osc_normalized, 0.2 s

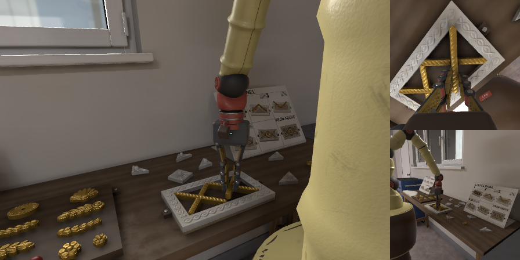R 415 -8 849, -6 5 -100, -64 -77 0, 13. Base. Camera -51 256 1160, 91 -32 -27, -35 -94 -5

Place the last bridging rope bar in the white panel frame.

[-0.009, 0.005, -0.033, -0.043, -0.057, -0.001, 0.99, 0.000, 0.000, 0.000]
